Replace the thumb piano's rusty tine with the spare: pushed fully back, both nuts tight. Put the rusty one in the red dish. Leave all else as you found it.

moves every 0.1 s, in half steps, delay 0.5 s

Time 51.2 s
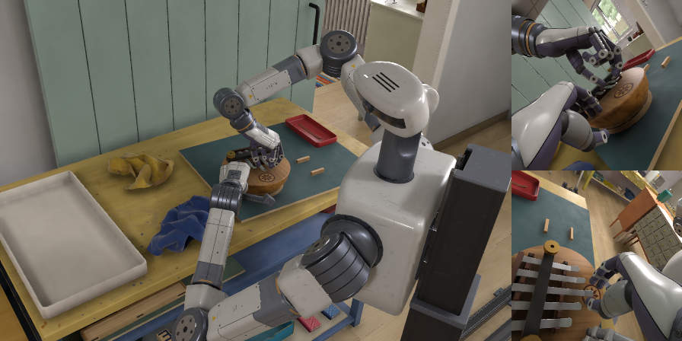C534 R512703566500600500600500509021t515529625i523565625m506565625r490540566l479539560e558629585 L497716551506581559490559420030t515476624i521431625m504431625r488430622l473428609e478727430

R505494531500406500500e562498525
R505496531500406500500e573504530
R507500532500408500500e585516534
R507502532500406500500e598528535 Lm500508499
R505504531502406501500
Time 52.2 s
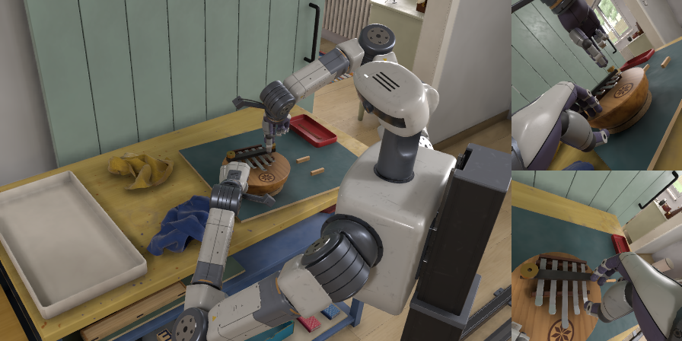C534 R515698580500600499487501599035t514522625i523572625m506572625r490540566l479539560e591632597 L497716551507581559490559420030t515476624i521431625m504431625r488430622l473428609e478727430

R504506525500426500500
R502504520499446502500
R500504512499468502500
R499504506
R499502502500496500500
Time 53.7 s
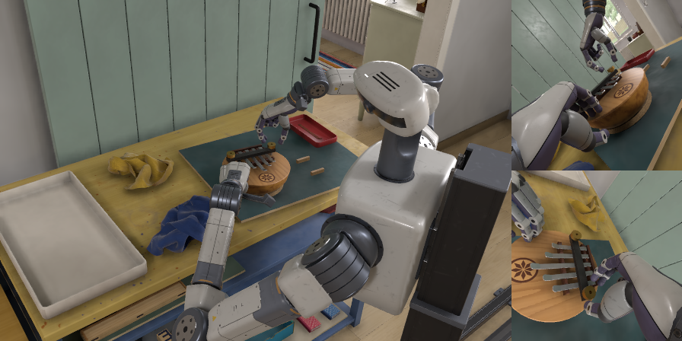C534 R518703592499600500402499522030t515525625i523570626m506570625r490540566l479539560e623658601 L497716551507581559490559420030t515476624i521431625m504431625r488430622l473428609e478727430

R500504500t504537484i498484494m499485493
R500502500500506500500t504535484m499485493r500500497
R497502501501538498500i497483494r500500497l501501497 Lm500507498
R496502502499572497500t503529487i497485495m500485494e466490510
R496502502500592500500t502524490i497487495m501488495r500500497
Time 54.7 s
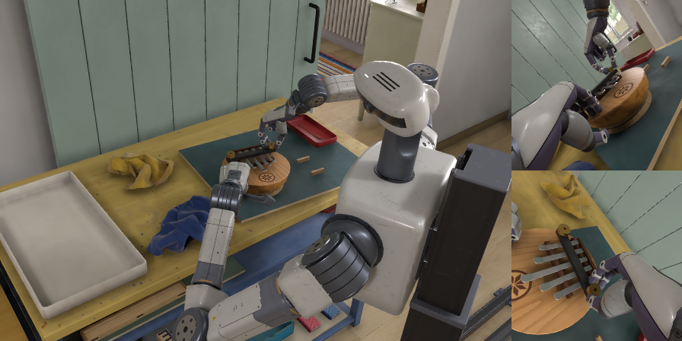C534 R518706591500600500422500562016t516533624i524564625m505564624r490540561l479540555e617657602 L497716551506581559490559420030t515476624i521431625m504430625r488430622l473428609e478727430

R501502503498606499500t502518494i498491498e406466482
R502502504498604499500i498492498r500501499l500501499e417464476 Lm500509498
R503502502499574497500
R502502501501534498500t505518494i499494498m499493498r499501499
Lm500510498
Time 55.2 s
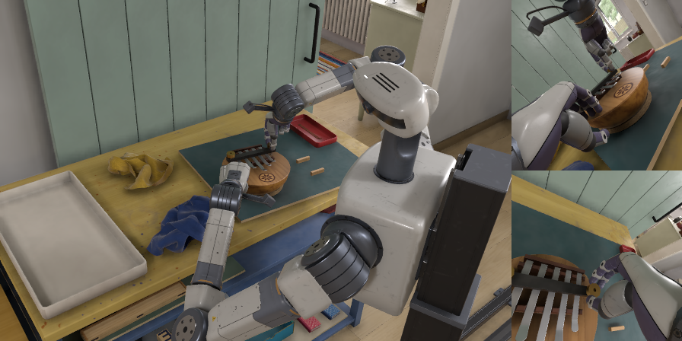C534 R517706591499600500507500600017t514532624i524564625m506564624r490541557l478541552e590645602 L497716551507581559490559420030t515476624i521431625m504430625r488430622l473428609e478727430

Rt507517495
Rt507516495m500493497r500501500
R501504503497518501500e492484490
R503504502497544501500t507515495i498495498e479478485 Lm500510498
R502502501498542499500t507517495i498494498m500494498
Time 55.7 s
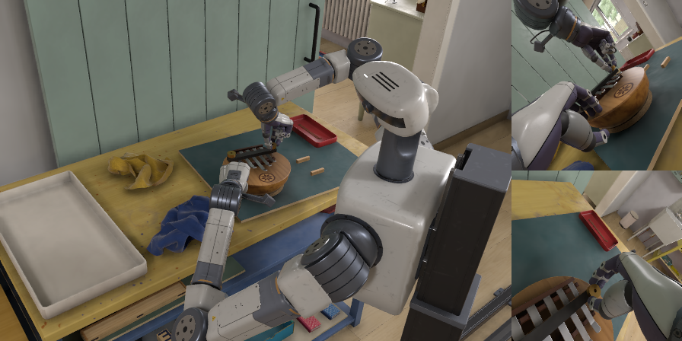C534 R517706591500600501557499582017t512532624i524563625m506565625r490542556l478542551e577640598 L497716551507581559490559420030t515476624i521431625m504430625r488430622l473428609e478727430

R501502503498522499500t507518494 Lm500511498
R501502503t507521493i499492498m500492497
Rt508522492m500491496
hold
R501502503499520502500t508521493
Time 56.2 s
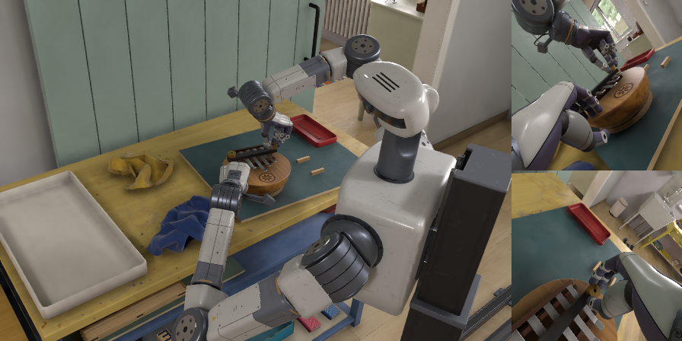C534 R518706591500600501573499568017t513531624i523563625m506564625r490543556l478542551e574637596 L497716551507581559490559420030t515476624i521431625m504430626r488430622l473428609e478727430

R502502501499546502500
R500502500498542499500t507520493m499492497 Lm501511497
R499502502498520499500
Rt507518494i498494498m499492497
Lm501510497
hold
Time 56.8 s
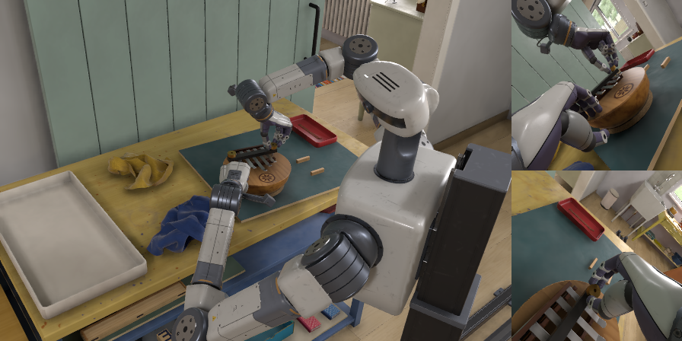C534 R518706591500600501585500553017t514531624i524563625m507564624r490543556l478542551e572638596 L497716551507581559490559420030t515476624i521431625m503430626r488430622l473428609e478727430

R500502500500520500500
R503502499500546500500t508519494i498493498
R502502501500542500500
R500502500500520500500t508520493
Lm500510497
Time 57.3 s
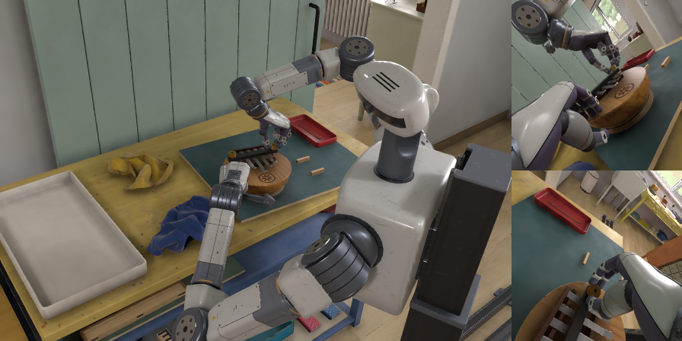C534 R518706591500600500589500546017t514532624i524563625m506565625r490543556l478542551e572638596 L497716551506581559490559420030t515476624i521431625m504431626r488430622l473428609e478727430

hold
R499502502500502500500
R499502502499520502500e498498499
R503502499499546502500 Lm500510497
R501502498498542499500t504519493i499492497m500490496
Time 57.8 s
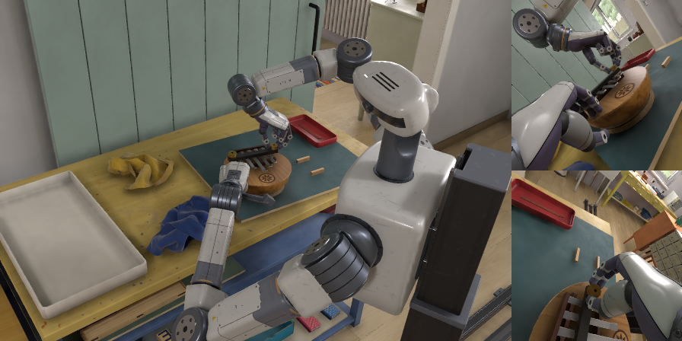C534 R518706591500600501597500523017t515532624i523563625m506565625r490543556l478542551e570639596 L496716551506581559490559420030t515476624i521431625m504431625r488430622l473428609e478727430

R498502499498520499500
Rt495512496m500487496
hold
R498500499500500500500t494513495m499487495 Lm501508499
Rt496510497i499496499m499491497
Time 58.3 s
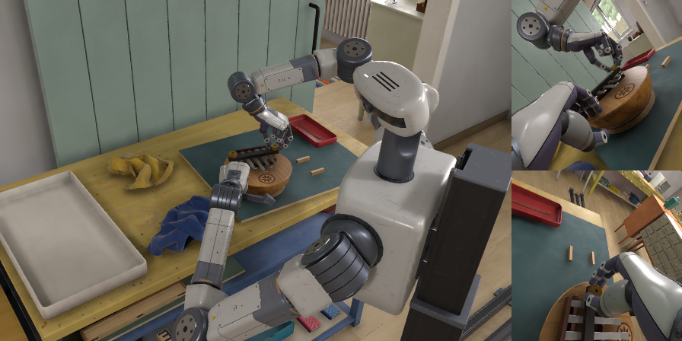C534 R519706591500600500600500501011t523538622i523561624m506566625r490543556l478542551e570640596 L497716551506581559490559420029t515476624i521431625m504432624r488430622l473428609e478727430

Rt499503499i500499500m500498499 Lm501507499
Rt501499500i500502500m501502500
Rt501497500i500504500m501504500 Lm500506500
Rt500496500i500505500m500504500
Rm500503500 Lm500505500
Rm500501500
Rt499496500m500499500r500499502l500499501 Lm500505500
Rt496495501i500502501r500497503l500498504 Lm500504500
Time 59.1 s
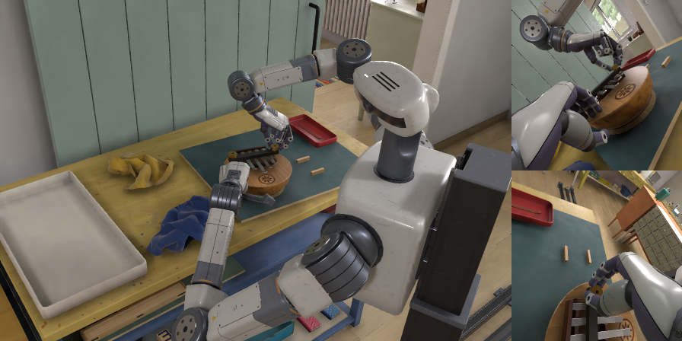C534 R519706591501600500600499498014t523536623i523561624m506567625r490543556l478542551e570640596 L496716551506581559490559420029t515476624i521431625m504433624r488430622l473428609e478727430

Rt495494501i500503501r500496505l501497504
R499500502t495495501r500499506l501499505
Rt496497500r500500505 Lm501503500
R499498502i500501500r500500503l500500503
R497490501500498500500r500500502
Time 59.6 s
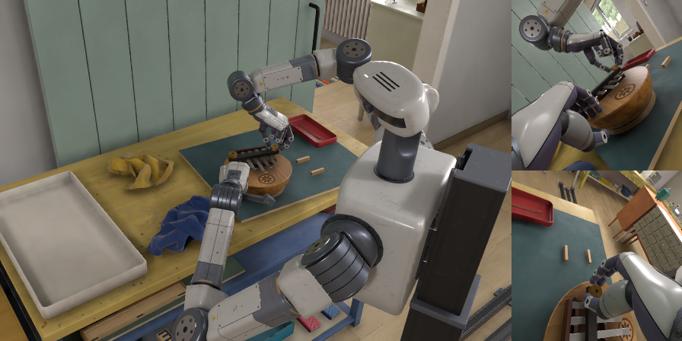C534 R519706590500600500600500499024t520529624i523566625m506570625r490541558l478540553e570640596 L496716551506581559490559420029t515476624i521431625m504432625r488430622l473428609e478727430

R495482501500492500500t499499500r500500502l500500502 Lm500503501
R489478498500472500500
R481478493500450500500t500497500i500503500m500503500l501500501e489472484 Lm500502501
R472484488500426500500r500500501e486468480
R466490487500410500500m500502500e490462478
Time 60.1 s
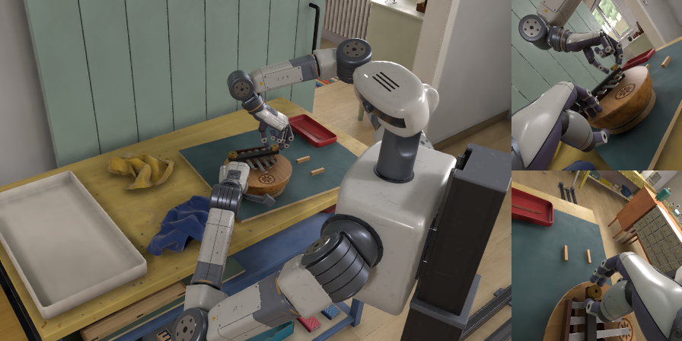C534 R519704590500600500600500500029t516525624i523569625m506569625r490540564l478539558e570640596 L496716551506581559490559420029t515476624i521431625m504432625r488430622l473428609e478727430

R464494486500404500500e499460478 Lm500502501
R464494486500400500500e510470487 Lm500502501
R465496484500402500500e521486501
R464498486500400500500 Lm500502501
R464500486500400500500 Lm500501501
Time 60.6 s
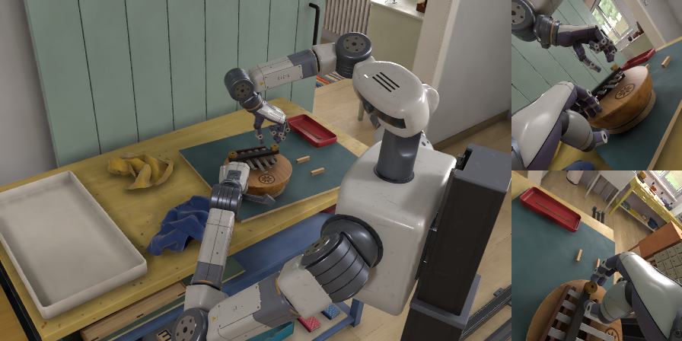C534 R512699587500600500581500558035t515522624i523572625m506572625r490540566l479539559e568633592 L496716551506581559490559420030t515476624i521431625m504431625r488430622l473428609e478727430

R464502486500402500500
R464506486498402499500
R466508487497402501500
R466510487499400502500
R466510487499402502500
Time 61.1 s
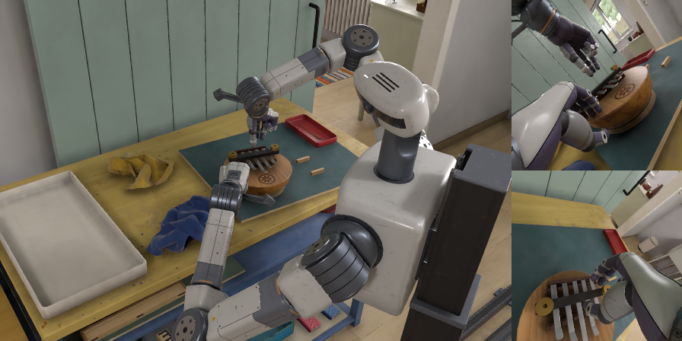C534 R503698583500600501502499600035t515522624i523572625m506572625r490540566l479539559e573629592 L496716550506581559490559420030t515476624i521431625m504431625r488430622l473428609e478727430

R465510488497406501500
R467508490497412501500e530526513 Lm500500501
R475506495499434502500
R483506497499458502500
R491504499497480501500
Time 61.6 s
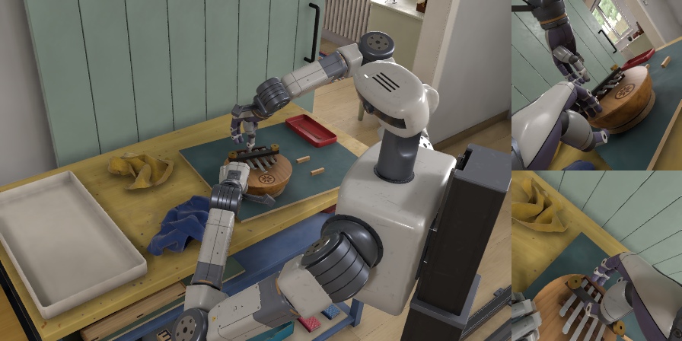C534 R494700578500600501421500562035t515522624i523572625m506572625r490540566l479539559e586637599 L496716550506581559490559420030t515476624i521431625m504431625r488430622l473428609e478727430

hold
hold
Lm500500502
hold
R500504504500500500500
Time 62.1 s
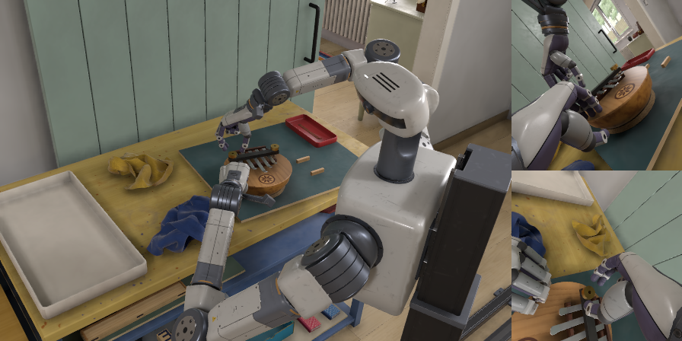C534 R489700576500600500402500522035t515522624i523572625m506572625r490540566l479539559e590642601 L496716550506581559490559420030t515476624i521431625m504431625r488430622l473428609e478727430

R500506504
hold
Lm501501501
R499502502
hold
R499504502
R501512503
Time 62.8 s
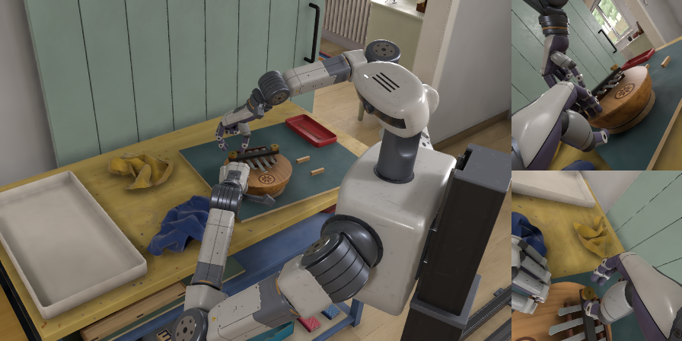C534 R489701576500600500402499522035t515522624i523572625m506572625r490540566l479539559e590642601 L496716550506581559490559420030t515476624i521431625m504430626r488430622l473428609e478727430

R501520503t500506500i500494500m500493500
R500522504t500505500i500498500m500497500
R498520503t502523494i499490498m500489497r500500498l500500498 Lm500502500
R498514503t500503500i500496500m500495500r500500501l500500501
Rt499497501r500500501l500500501
Rt500509498i500497500m500495499r500501500l500500501
Rt503532486i498487495m499486493r500500497l500500497
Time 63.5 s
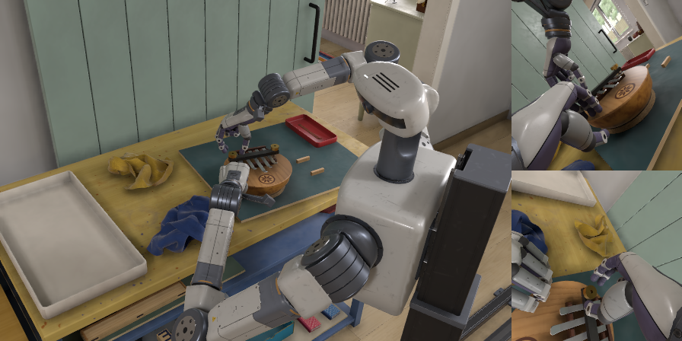C534 R489704576500600500402500522030t515524624i523569625m506569625r490540566l479539559e590643601 L496716550506581559490559420030t515476624i521431625m504430626r488430622l473428609e478727430

Rt507547473i497477490m499478487l501500497
R499504502498508499500t505538480i498482492m499482490r500500497 Lm499503501
R499504502498542499500t503532486i498483494m499484493r500500497l501501497e478504498
R498502499501576498500t503533484m497482492
R497504501501596498500t504534483i497482493r500500497
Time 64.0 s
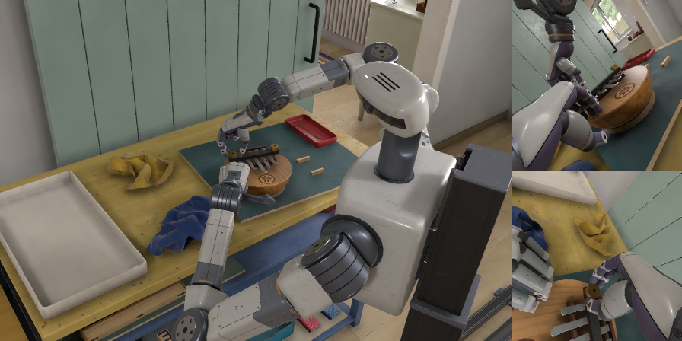C534 R489705577499600500402499522019t515530624i523565625m506564625r490541566l478539560e590644602 L496716551506581559490559420030t515476624i521431625m504430625r488430622l473428609e478727430

R498504503500602500500i497482494r500500497l500500498 Lm501503500
R500502504500604500500t505531486i497484495m500483493l500500498
R500502504500604500500t505529487i497485495m500485493r500501497l500500498e408476459
R498504503501602498500t505527489i497486495m500486494l500501498e410474451
R499504502501602498500t505525490i498488495m500487494 Lm500505500
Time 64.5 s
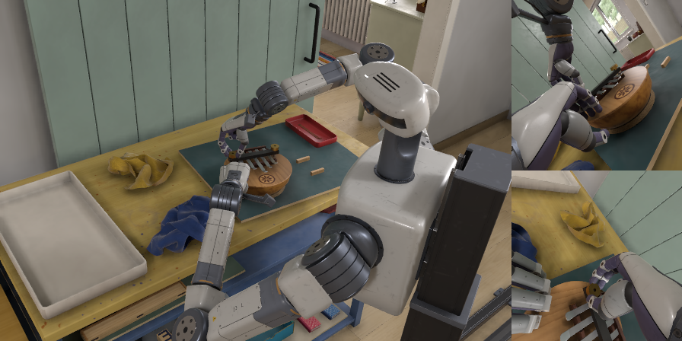C534 R489706576500600500418500557016t514533623i524564624m506564624r490540561l479540555e581642600 L497716551506581559490559420030t515476624i521431625m503430626r488430622l473428609e478727430

R499502502500604500500t505523491i498488496m500488495r500501499e427502459
R501504503498604499500i498489496l500501499e436502459
R501504503498602499500r499501499e443490455 Lm500506499
R501502503500604500500r499501499e452496460
R501502503500604500500t504525490i497488496m499488495r499501499
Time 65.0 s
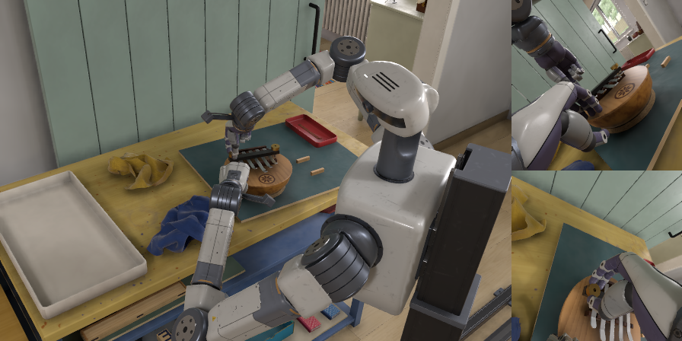C534 R489706577500600500499500600016t514532623i524564625m506563624r490541557l479541552e558636589 L496716551506581559490559420031t515476624i521431625m504429626r488430622l473428609e478727430

R500502500498598499500 Lm501507499
R500502500498562499500
R500502500500524500500
Rt506526490i498487496m499487495
hold
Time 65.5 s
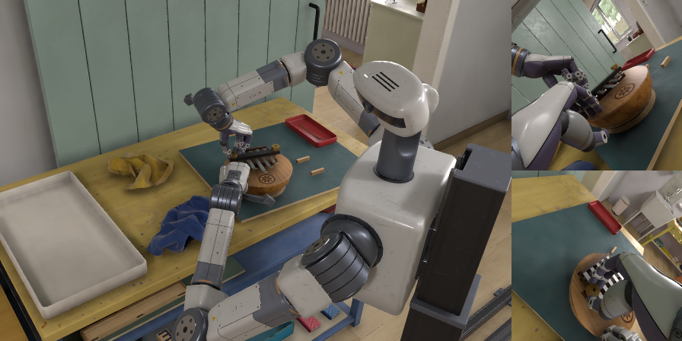C534 R489706577500600501582500557016t514532623i524564624m507563624r490542556l478542551e543637579 L497716551507581559490559420031t515476624i521431625m504429626r488430622l473428609e478727430

R500502500499502502500 Lm500507499
R502502501499524502500
R502502501499546502500t507524491i497488496m500488495 Lm499507499
R502504501497538501500
Rt509523491i498490496m500489495
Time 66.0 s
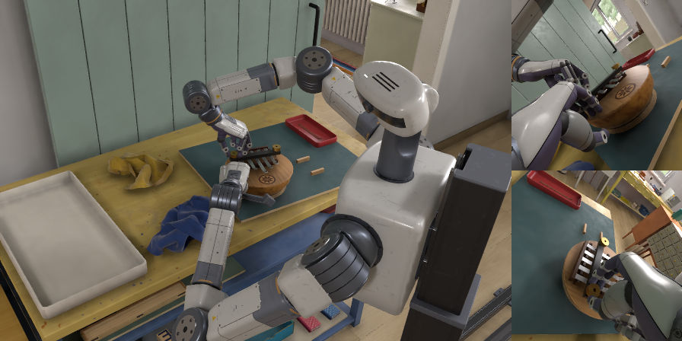C534 R489706577501600501597499523016t513532623i524564625m506564625r490543556l478542551e541640579 L496716551506581559490559420030t515476624i521431625m505430625r488430622l473428609e478727430

Ri498490497 Lm500507499
R498502499500500500500t509523492
Rt509524491
Ri498489496
R499504502499502502500
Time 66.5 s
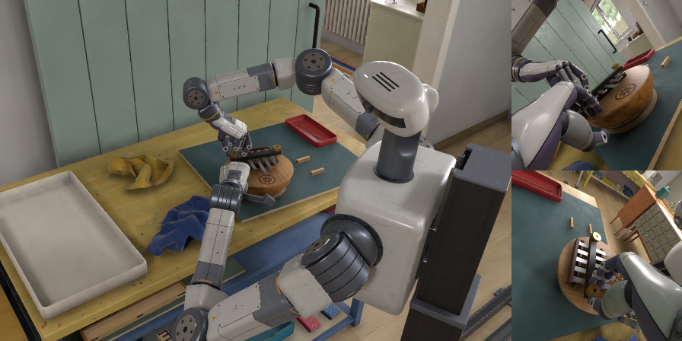C534 R489706577500600500600500499017t512532623i523563625m506563625r490543556l478542551e541642580 L497716551507581559490559420030t515476624i521431625m504430625r488430622l473428609e478727430

R500504500499524502500
R502502501499548502500
R501502503500538500500e506502506
R499502502500516500500t510524491i497488496 Lm500508499
hold
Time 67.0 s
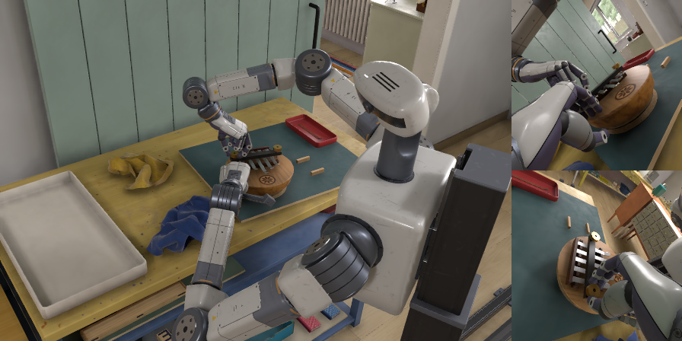C534 R489706577501600500600499498016t513532623i524563625m506564625r490543556l478542551e541642580 L497716551507581559490559420030t515476624i521431625m504430625r488430622l473428609e478727430

hold
R501502505500528500500
R501502505500550500500i497486495m500492497 Lm501508498
R501504505500538500500
hold
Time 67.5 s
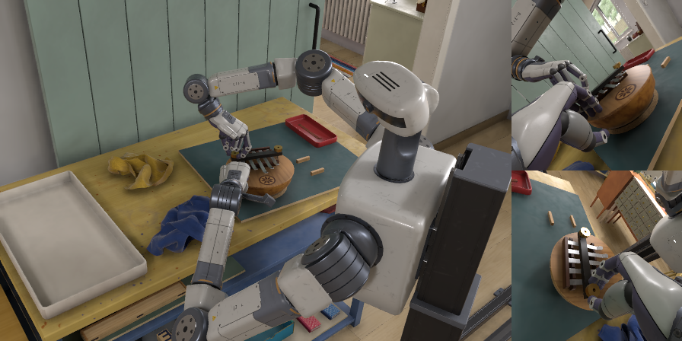C534 R490706577501600500597500475016t513532623i524564625m506562624r490543556l478542551e542643581 L497716551507581559490559420030t515476624i521431625m504430626r488430622l473428609e478727430

Rt513523491 Lm500509498
hold
Rt510517494i498490497m500495498
R501502503t503506498i499497499m500498499
Rt500499500i500501500m500501500
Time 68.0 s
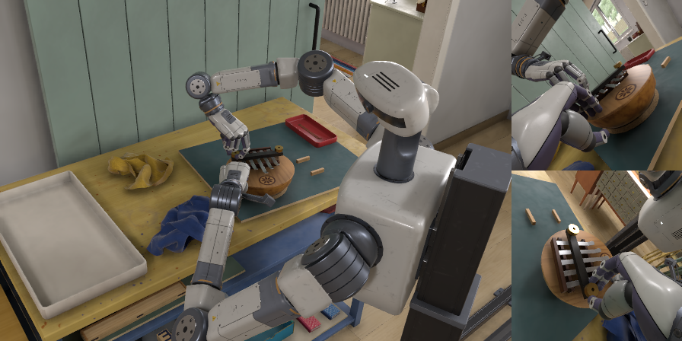C534 R490706577501600500588500453015t512533623i524564625m506561624r490543556l478542551e544644583 L497716551506581559490559420030t515476624i521431625m504430626r488430622l473428609e478727430

Rt500497500i500503500m500503500 Lm501510497
Rt501496500i500505500m500505500
Rm500504500
Rt501498500i500501500
Rt501497500i500499500m500502500r500499502l500499502
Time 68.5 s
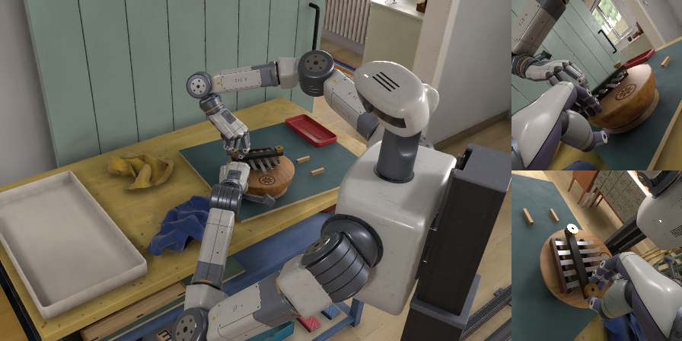C534 R490706577500600500588500453017t512531623i524565625m506561624r490543556l478542551e544644583 L497716551507581559490559420031t515476624i521431625m504430626r488430622l473428609e478727430

Rt502497501m500502501r500499504l500499503
Ri500500501m500502501r501497505l501498506 L500510500
R499500502t502499501r500499506l501499503 L500506500m500510497
R499498502 L500502500
Rr500500504l500500502 L500498500
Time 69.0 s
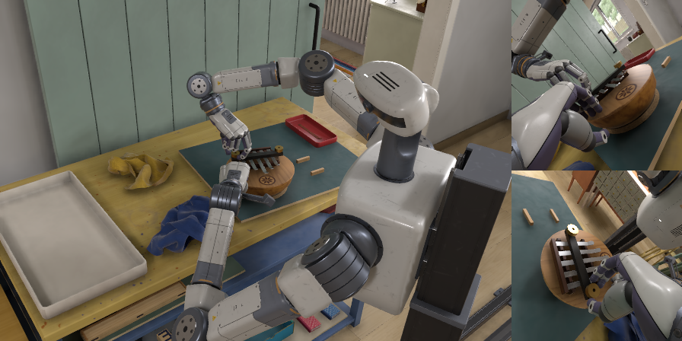C534 R490706577500600500588500452026t512527623i524569625m506567624r490542556l478542551e544644583 L496716551506581559490559420030t515476624i521431625m504430625r488430622l473428609e478727430

R498492499m500501500 L500490500m500508498
R500484500r500500502 L498480496
R505472503500494500500l500500502 L489458487m499498501
R511462509500488500500t500494500i500506499m500506500r500500501 L479440476m500493502
R518454513500480500500t500492500i500508499m500508500e513462494 L469430465m500492502
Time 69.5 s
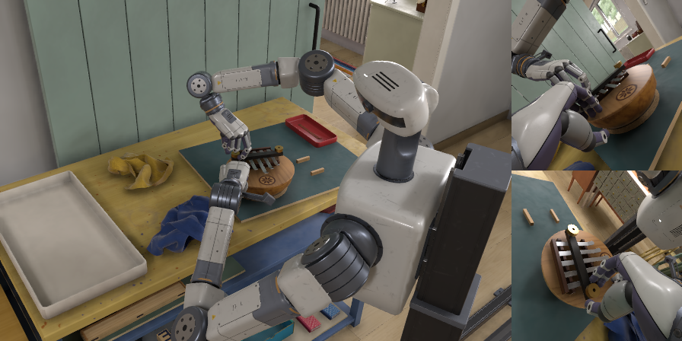C534 R490706578500600500588500452029t514525624i524569626m506568625r490540564l478540556e544644583 L496716551507581558490558419028t515476624i521431625m504435624r488430622l473428609e478726431

R524448519500474500500i500507500l501499501e517440482 L462430459
R528446519500470500500e517430475 L468444464m500497501
R527446521500468500500e521432473 L478462475
R527452521500468500500e520442475 L490482489
R524458519500472500500e519452479
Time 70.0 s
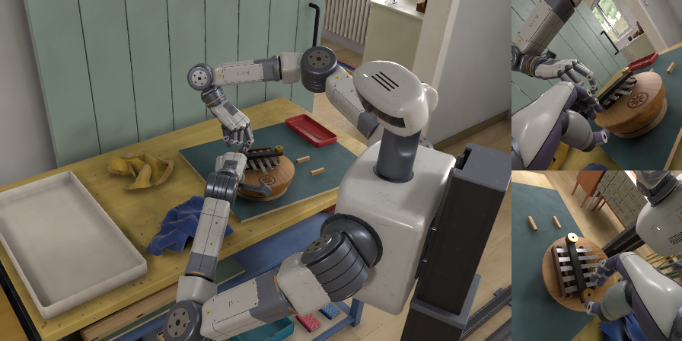C534 R492697579500600500592500460038t514521624i524573625m506574625r490540566l478540559e546639582 L492704546507582557490557419028t515476624i521431625m504434624r488430622l473428609e472720429

R517470515501480498500e514468485
R511480509501486498500e508480491
R505492503e505490496 L498502499
hold
hold
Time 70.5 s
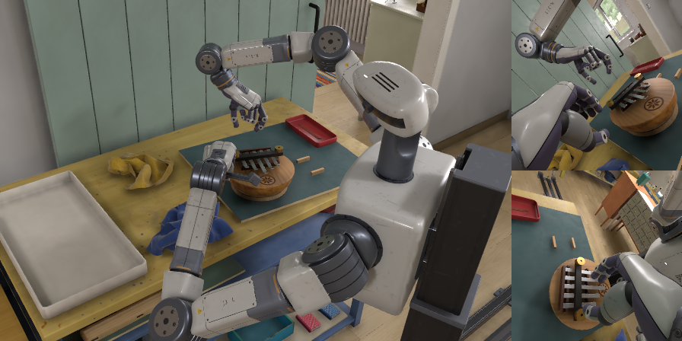C534 R499684585499600500599501487045t514517624i524577626m506577625r490540566l479539560e552622576 L487695541507582557490557419030t515476624i521431625m504431625r488430622l473428609e468714426

R500500500
hold
hold
hold
R499498497
hold
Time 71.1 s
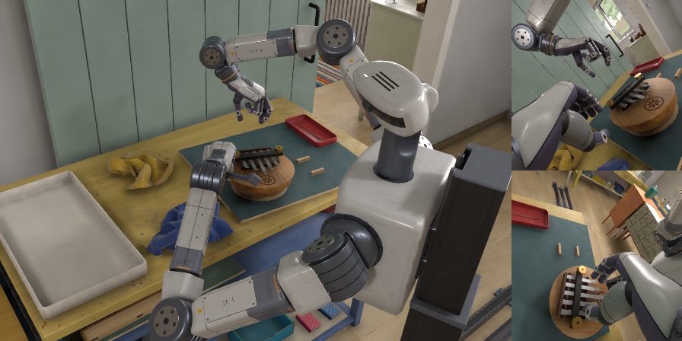C534 R501681586500600500600500493045t514517624i524577626m506577625r490540566l479539560e553619575 L487695541507582557490557419030t515476624i521431625m504431625r488430622l473428609e468714426

hold
hold
hold
hold
hold
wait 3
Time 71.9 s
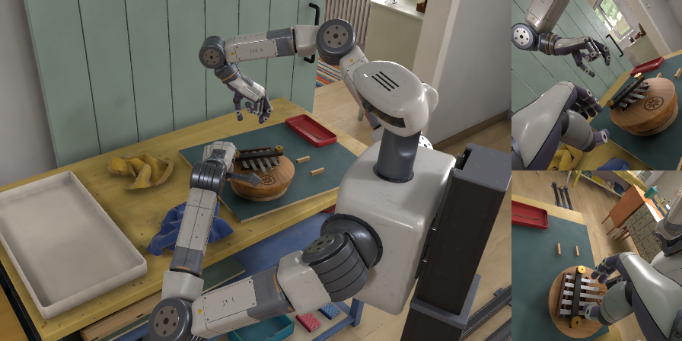C534 R501681585500600500600500493045t514517624i524577626m506577625r490540566l479539560e553619575 L487695541507582557490557419030t515476624i521431625m504431625r488430622l473428609e468714426

hold
hold
hold
hold
hold
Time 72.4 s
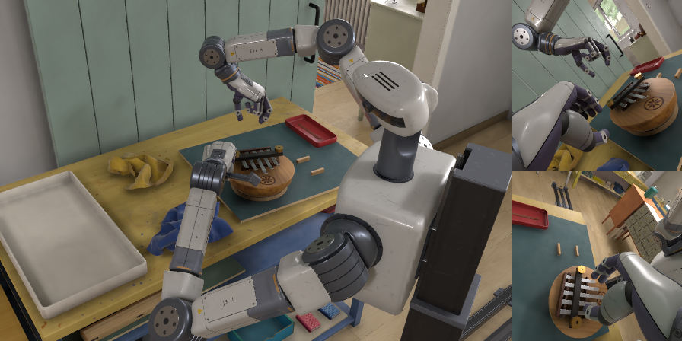C534 R501681585500600500600500493045t514517624i524577626m506577625r490540566l479539560e553619575 L487695541507582557490557419030t515476624i521431625m504431625r488430622l473428609e468714426

done
